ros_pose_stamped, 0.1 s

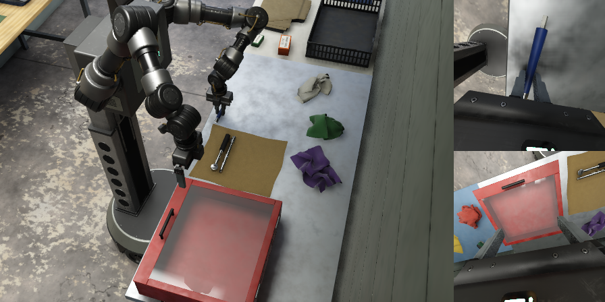R 485 -406 414, 0 0 -100, 0 100 0, 110. L 323 207 15, 0 0 -100, 100 1 0, 17. Base. Camera 928 -1167 1545, -25 59 -77, 93 36 -3
right_pose: {position: {x: 0.4846, y: -0.4064, z: 0.4137}, orientation: {x: 0.000, y: -1.000, z: 0.000, w: 0.000}}
right_gripper: {position: 0.1100}
left_pose: {position: {x: 0.3229, y: 0.2072, z: 0.0155}, orientation: {x: 0.704, y: 0.710, z: -0.001, w: 0.002}}
left_gripper: {position: 0.0169}
base: {forward: 0.0000, left: 0.0000, turn_left: 0.000}

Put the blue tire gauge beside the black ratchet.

left_pose: {position: {x: 0.3225, y: 0.2070, z: 0.0195}, orientation: {x: 0.703, y: 0.711, z: -0.001, w: 0.002}}
left_gripper: {position: 0.0125}
